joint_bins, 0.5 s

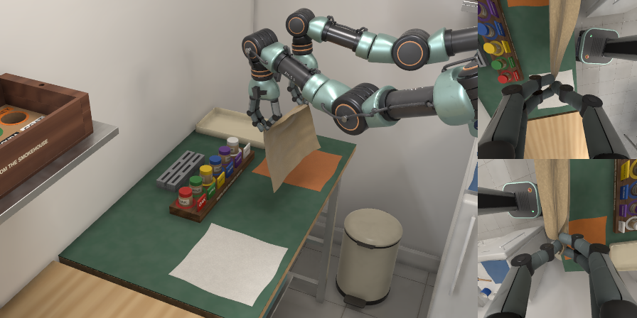R joints 61 -13 37 -3 -109 10, 625 -98 337, -17 2 -98, 98 2 -17, 0, tips 0 -1 144, 12 10 146, -12 13 145. L joints 54 -12 52 -2 -112 10, 624 108 342, -10 -7 -99, -100 -1 10, 0, tips 0 -1 143, 12 -12 145, -12 -11 145. Torso joints 942. Base. Camera -117 1262 1106, 49 -68 -54, -80 -60 2

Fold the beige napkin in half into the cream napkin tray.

122 127 142 126 121 128 0 128 128 128 128 128 128 128 128 128 124 127 137 127 124 128 0 128 128 128 128 128 128 128 128 128 128 212 148 103
